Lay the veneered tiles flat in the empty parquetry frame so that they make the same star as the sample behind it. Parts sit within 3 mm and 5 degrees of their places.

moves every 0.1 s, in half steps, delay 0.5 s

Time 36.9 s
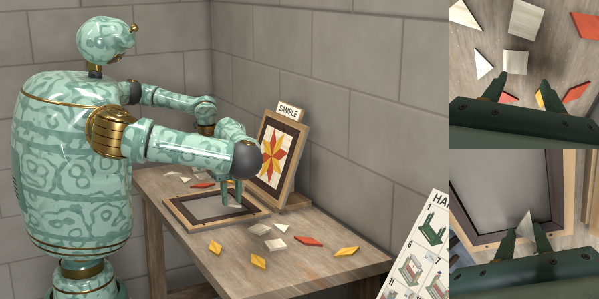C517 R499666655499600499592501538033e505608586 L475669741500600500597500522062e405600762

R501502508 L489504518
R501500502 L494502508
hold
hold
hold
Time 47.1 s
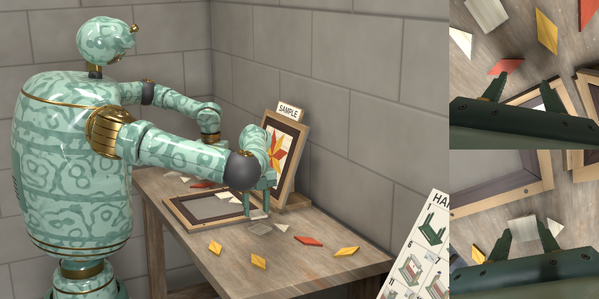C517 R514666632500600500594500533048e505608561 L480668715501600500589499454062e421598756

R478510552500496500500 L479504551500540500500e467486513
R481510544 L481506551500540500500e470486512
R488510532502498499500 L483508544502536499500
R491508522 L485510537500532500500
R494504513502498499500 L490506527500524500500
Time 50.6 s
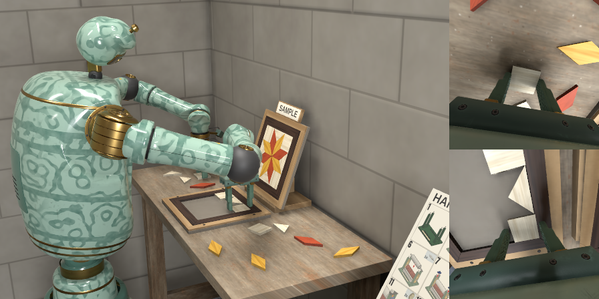C517 R505673656500600500592500538056e504613584 L471677741500600500538500407048e406596762

R483488444500492500500 L492466433
R479490433500492500500 L491474417
R477494426500492500500e494500428 L489484405
R475496422500492500500e489502425 L489494398
R475498422498492501500e488500426 L488498396
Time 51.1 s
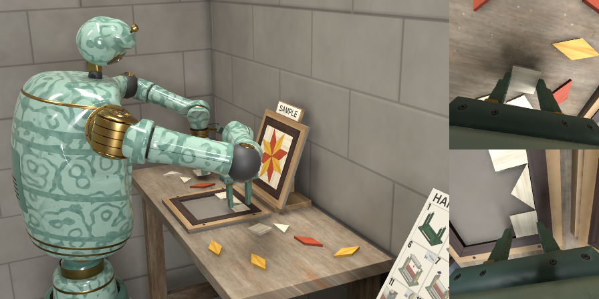C517 R504670653500600500592500540047e505610580 L470671738500600500538500408048e406594762

R475500422498492501500 L488500396
R475500422498492501500 L488500396
R475500422498492501500 L488500396499498498500
R475500422501492502500 L488500396
R475502422501492502500 L488504403498500501500
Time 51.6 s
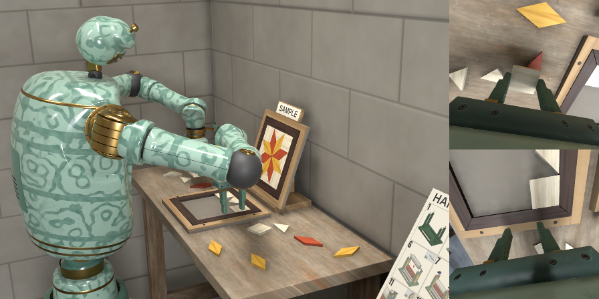C517 R498668635500600501588499547047e504610561 L468666714500600500538501407048e415594759

R477504421498492501500 L490510415
R477508427498492501500 L492514433
R479510438498494501500 L493514449
R483510451500496500500 L495510468
R488508466500496500500 L498506482
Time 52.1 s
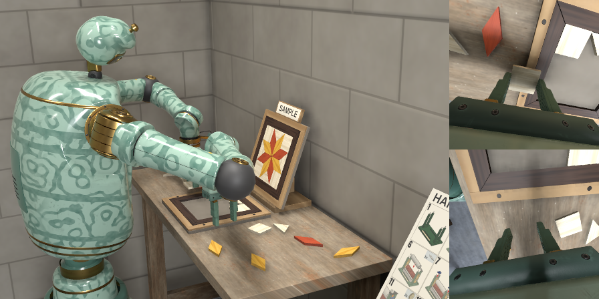C517 R491668612500600501584499554047e497608540 L465667685500600500539500408048e432598748

R493506479 L499504492
hold
hold
L498498501
hold
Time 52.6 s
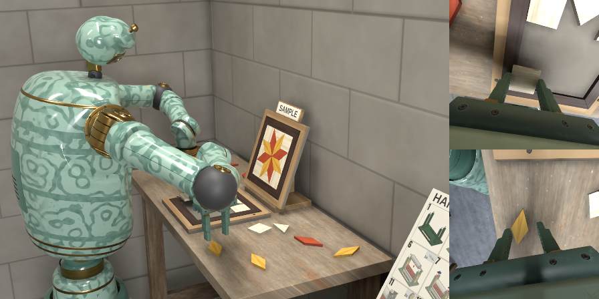C517 R487670598500600500582499558047e487606526 L463670673500600500539500408048e439602741

hold
hold
R500510500 L502502499
R501520497498502501500 L504506499502500499500e507496496
R501522497 L503508497e507496496
R500516500 L501506497
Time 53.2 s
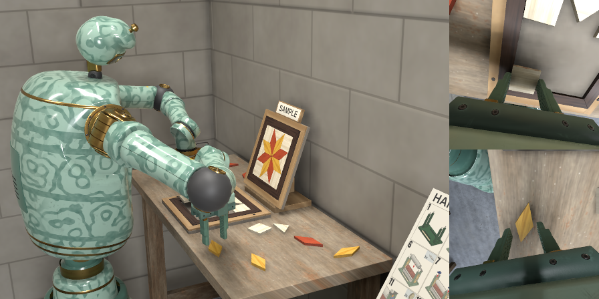C517 R486671596500600500581500558047e487606525 L463670673500600500539500408048e439602740

R498510501 L498506501
R498506501 L498506501
L496506501
L494504502
hold
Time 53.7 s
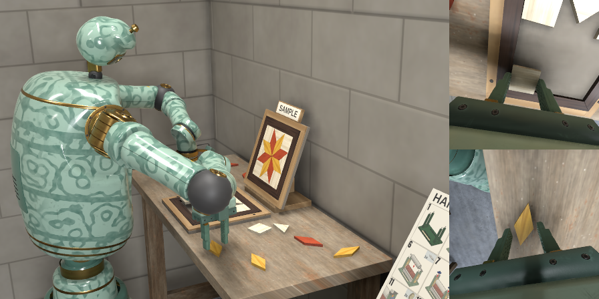C517 R487675596500600499582501558047e487608526 L464671672500600501539501408048e441602739

hold
hold
hold
hold
R498502501
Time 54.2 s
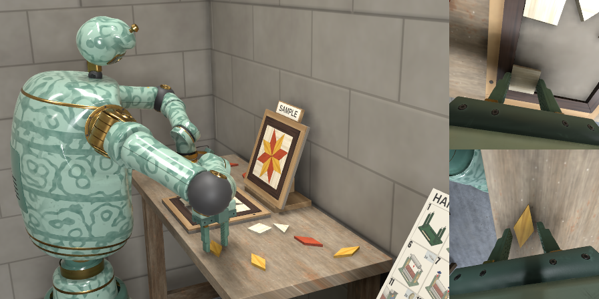C517 R487676596500600499582501558047e487608526 L463673673500600500539500408048e440603740

hold
R498502501500502500500
R498500501
hold
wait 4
R500498500500500500460 L498500501500500500514
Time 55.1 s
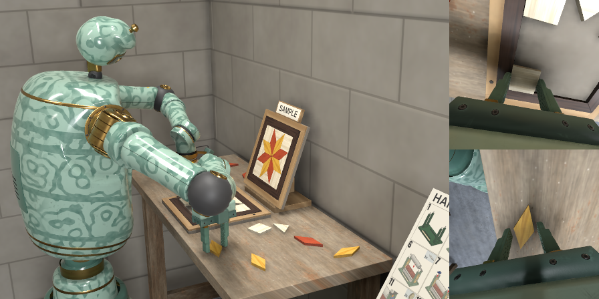C517 R486676596500600499582501557047e487608526 L463673673500600500539500408048e440603740

R500498500500500500460 L498500501500500500508
R500500500500500500460
R498500501502500499490
R498492501502500499490 L499494498
R499480498500500500490 L499486498
R500474506500494500500 L504482507500494500491
R502474518500482500500 L513484521500482500500
R506474536500472500500 L524488538500472500500
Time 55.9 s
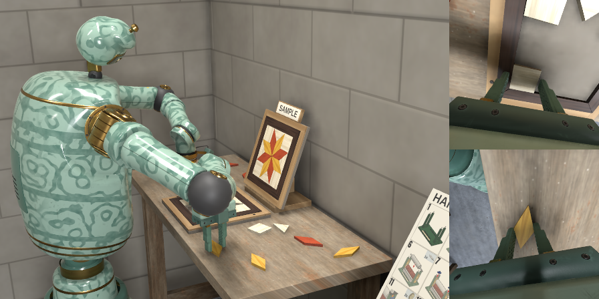C517 R487676596500600500582500557034e487608526 L463673673500600500539500408056e440603740

R509472550500466500500 L534490550500468500500
R508474561500462500500 L540492560500464500500
R509480569499462498500 L542494568500462500500
R511488575499464498500 L543496570500462500500
R509494577500464500500 L543498572499464498500
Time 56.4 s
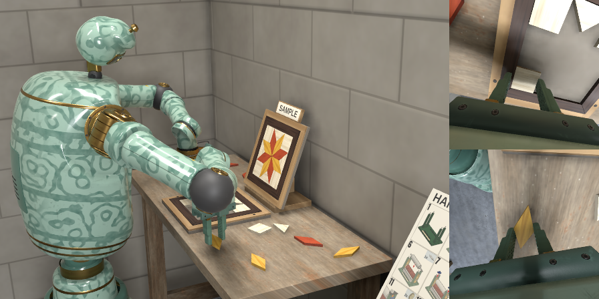C517 R487670600500600500575500566034e490607529 L466670677500600500549500413047e438601742

R509498577500462500500 L543498572499464498500
R509498577502462499500 L542500574500462500500
R512498578502462499500 L543498572500462500500
R512498578502462499500 L543498572502464499500
R511500576502462499500 L545498571502464499500
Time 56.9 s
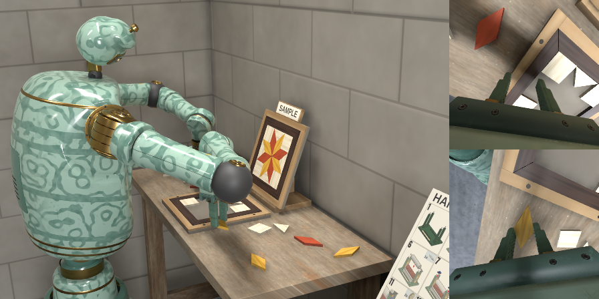C517 R490666618500600499549501587034e500609548 L477668694500600500575500433047e431600749

R509500577502464499500 L545498571501462497500
R509500577502464499500 L546498567499462498500
R512502578502462499500 L548500566500464500500
R512508572502462499500 L552502565500464500500
R509512563502464499500 L555504562502464499500
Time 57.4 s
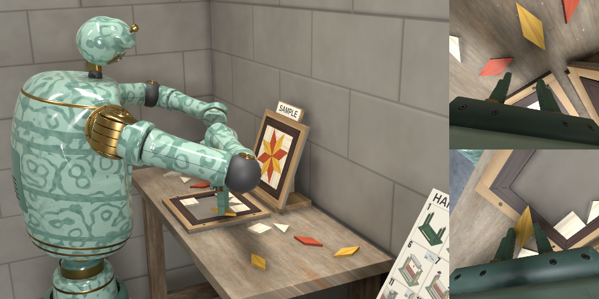C517 R493666639500600499516501599034e505612568 L489668713499600500593501462047e428600751

R507512551502466499500 L553506556502464499500
R506510536502468499500 L549510545501468497500
R504508524502472499500 L541510535501474497500
R503506514501480497500e491516511 L530508521502482499500
R500502506501488497500 L518504511502488499500
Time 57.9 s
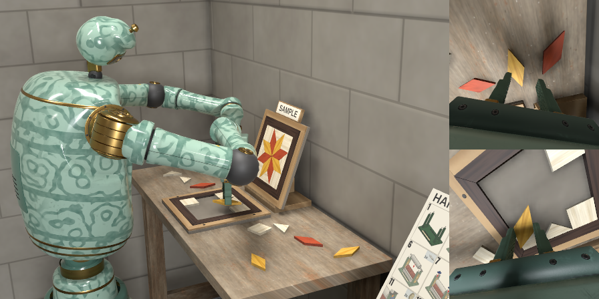C517 R496668658499600499482501598034e503615587 L502669731499600499600501495047e433601747

L508502504
hold
hold
hold
hold
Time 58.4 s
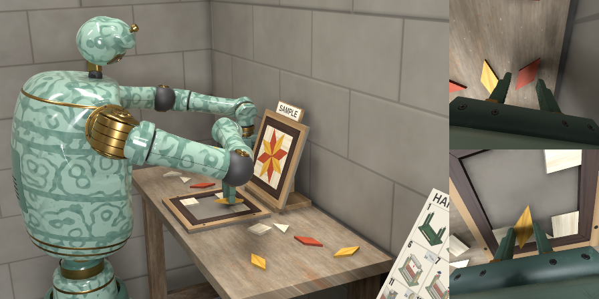C517 R497670664500600500461500592034e501619593 L512671739499600500599501517047e441603739

hold
R496502499500502500500 L499512498
R494506500 L499522498500502500500
R494508500500502500500 L499524498
R497506499 L500516500
R497506499 L500510500
R500508500 L499506498
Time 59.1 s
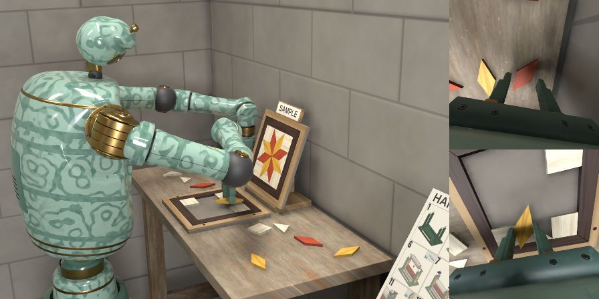C517 R496670664500600500461500592034e501619593 L512672739500600500598500517047e441603739

R504506499
R506502498
R504500499 L498498501
R502500499
hold
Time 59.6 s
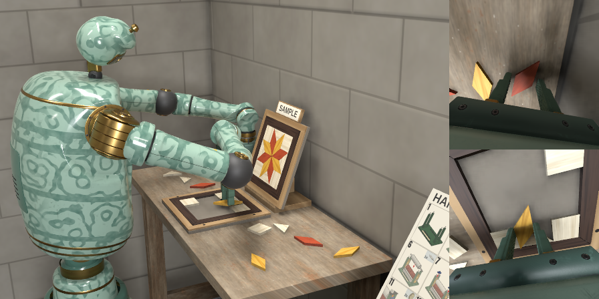C517 R496672664500600500462500593034e500620593 L512677739500600500599500516047e441606737

hold
hold
R497498499500500500514 L500498500500500500460
R497498499500500500508 L500500500500500500460
R500500500 L499500498500500500466
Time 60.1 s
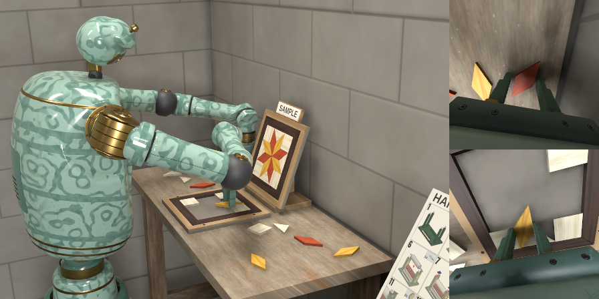C517 R497673664500600500462500593034e500621592 L512677739500600500599500516047e441606737

R500500500
R500494500 L498492501
R499486498 L498480501
R506482492500504500506 L490470495500502500500
R518482477500510500500 L476466485500508500500
R535486459500518500500 L460466469500514500500
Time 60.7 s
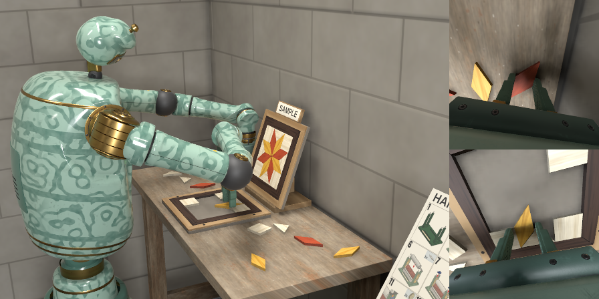C517 R497673664500600500462500593042e500621592 L512677739500600500599500516034e441606737

R548488443500522500500 L447466450500518500500
R557490432500522500500 L442472429498520501500
R565494423500524500500 L442484410498520501500
R568498420500524500500 L449494399499520503500
R568500420498524501500 L456498395499518503500
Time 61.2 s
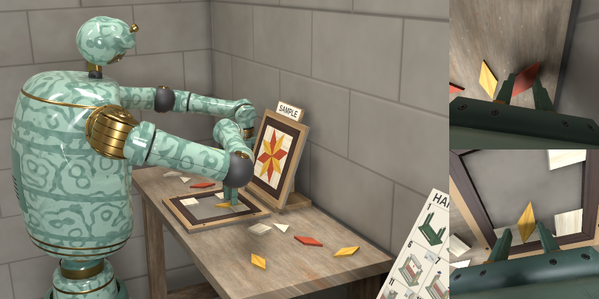C517 R500669661500600500467500594048e502618588 L509671737500600500599500513034e436602744

R568500422498522501500 L461500391499518503500
R568500422500522500500 L466500389500520500500
R570498419500524500500 L472500387500520500500
R568498420500524500500 L478500387498520501500
R568500420500524500500 L487506394498520501500
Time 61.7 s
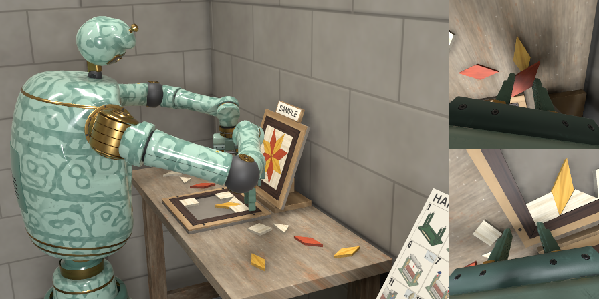C517 R516668642500600500488500599048e504615569 L495666716500600500600500495034e431601748

R568502420499524498500 L497510404500520500500
R563506426499522498500 L508514423500518500500
R556510434500520500500 L516514448498516501500
R544512449500516500500 L518512471498514501500
R531510466499512498500 L513506487499510498500
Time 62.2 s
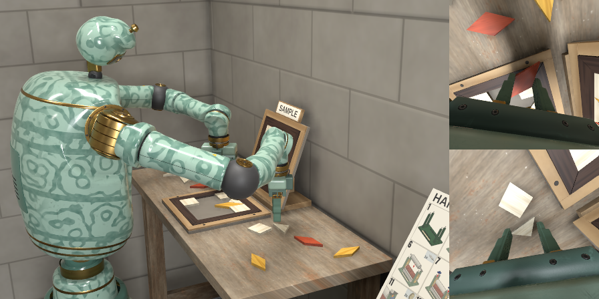C517 R535668619499600500511500599048e502613556 L488667685500600500597500476034e440603740

R514506480499508498500 L507502496499506498500
R505502490
hold
hold
hold
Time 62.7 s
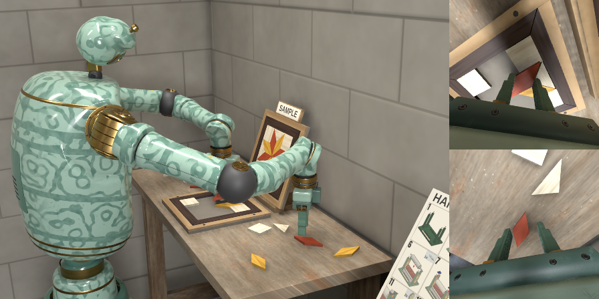C517 R548670604499600500526500597048e500612551 L491670673499600500593501464034e447605730

hold
R500510500 L495502498
R500520500499502498500 L492506496502500499500
R498522501 L495508498
R498516501500500500500 L497506499
R500510500 L498506501
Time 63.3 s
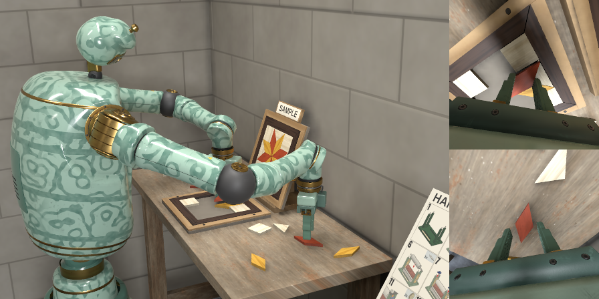C517 R550671602500600500529500596048e500612550 L491670673500600500593500462034e447605730

R500506500 L500506500
L503506503
L506504504
hold
hold
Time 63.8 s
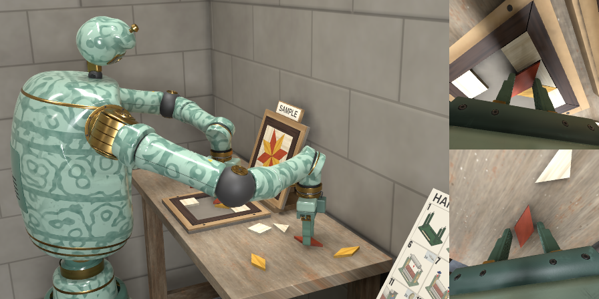C517 R550676602500600500529500596048e500615551 L490672672500600501593500462034e447606729

hold
L500498500
hold
hold
hold
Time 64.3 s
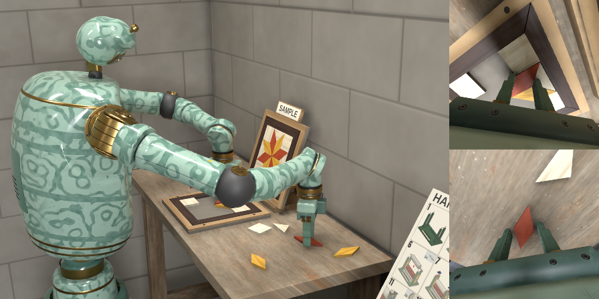C517 R550676602500600500529500596048e500615551 L492673673500600501593500462034e447607729

R497498499500500500460 L498498501500500500514
R498498501500500500460 L498498501500500500508
R500500500500500500466
R500500500 L499500498
R497492499 L499496498
R497480499 L500486500
R492470507 L499482509500498500506
R479466520500502500500 L499484522500494500500
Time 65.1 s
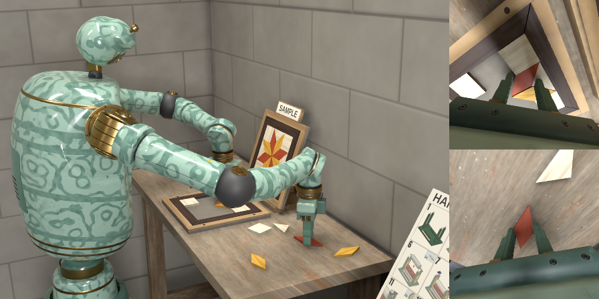C517 R550676602500600500529500596034e500615551 L491673673500600501593500462042e447606729

R462466536 L496490539500490500500
R443468551500502500500 L495490554500488500500
R431474564500504500500 L492490564500486500500
R421486573 L490492571500486500500
R416496577499502503500 L489496573500486500500
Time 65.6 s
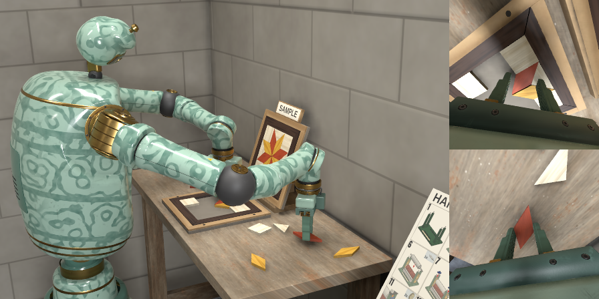C517 R548671604500600500530500596034e500613550 L492670675500600501593500464048e446605731

R415498580501502502500 L489498573500486500500
R414498578501504502500 L489500573500486500500
R413498578 L490500575500486500500
R414498578500502500500 L492498577500486500500
R417500579500502500500e505510570 L496498575500486500500
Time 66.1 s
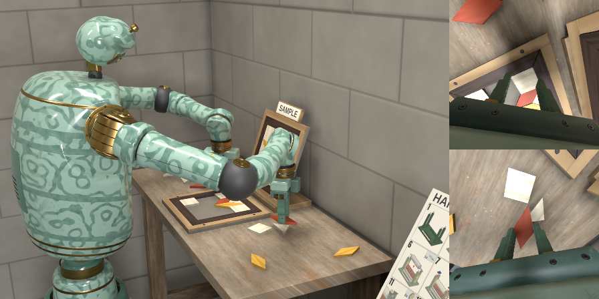C517 R530666621501600500532500595034e502611555 L490668692500600500597500476048e438603742

R421504573 L502500575500486500500
R428510567501504502500 L511504575500486500500
R442512553 L518508566500488500500
R458514538 L525512555500488500500
R474510522502502499500 L524510540502490499500
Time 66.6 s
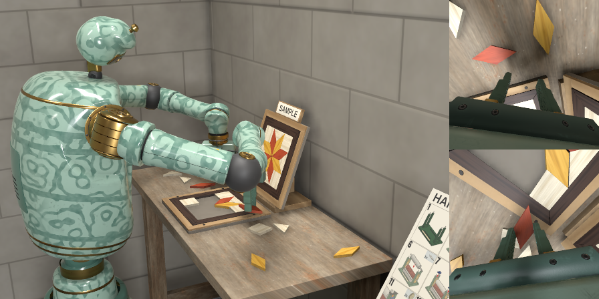C517 R508666642501600499535500594034e505612570 L488668712500600500599500489048e428602751

R484506514 L519508525502492499500
R490502508 L513504513
hold
hold
hold
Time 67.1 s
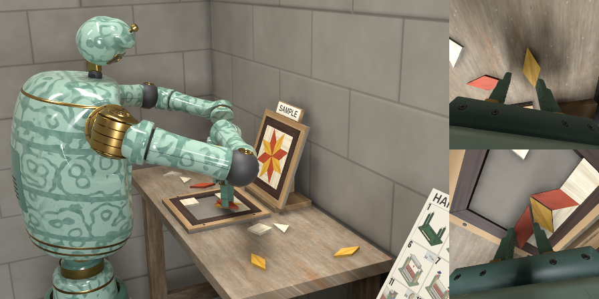C517 R495669655500600500537500593034e504615584 L493671728500600499600500500048e426603752

hold
hold
R496502499500502500500 L500510500
R489506499 L500522500
R491508499500502500500 L500524500
R496506499 L500516500
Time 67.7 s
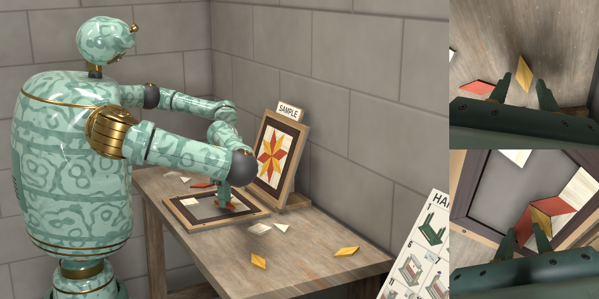C517 R493670656500600500537500593034e503615585 L494672729500600500600500501048e426603751

R500506500 L497510499
R500506500 L497506499
R504506501
R506504500
R506502500
hold
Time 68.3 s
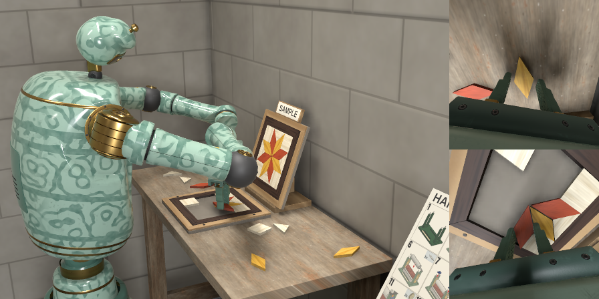C517 R492671656500600500538500592034e503616585 L495676729500600500600500501048e427605751

R500498500
hold
hold
hold
R498500501500500500514 L500500500500500500460
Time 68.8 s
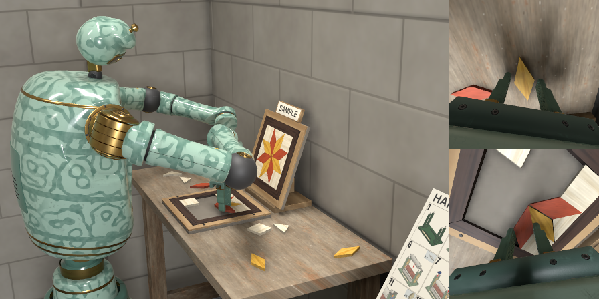C517 R493673656500600500538500592034e503617585 L494677729500600500600500501048e427606751

R498500501500500500508 L500500500500500500460
L499498498500500500466
R499498498
R499494498 L500492500
R499486498 L498480501
R504482494500504500521 L496470489500502500500
R511484483500508500500 L492466471500508500500
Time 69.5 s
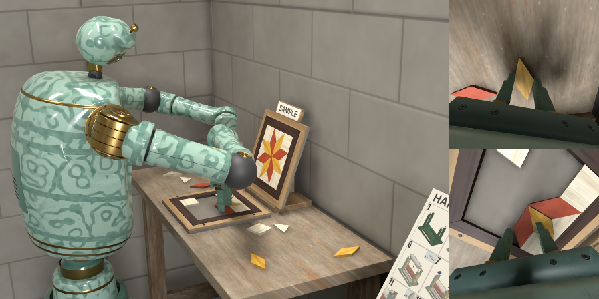C517 R493673656500600500538500592042e503617585 L495677729500600500600500501034e427606750

R521488470500514500500 L488466447501514502500
R531490460500518500500 L485466425501516502500
R536490452500520500500 L480474405500518500500
R541492446500520500500 L476486392500520500500
R543496445500520500500 L474496386498518501500
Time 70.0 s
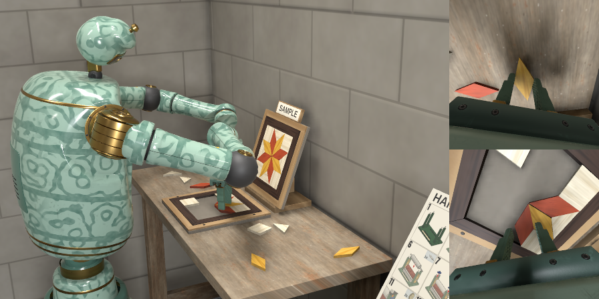C517 R494670655500600500540500592042e504615583 L494673728500600500600500500034e427603751

R544498443500520500500e496500444 L475500384498518501500
R544502443498520501500 L475504390498518501500
R544504443498520501500 L477510402500520500500
R540508449500518500500 L484512421500518500500
R535510454500516500500 L486514441498516501500
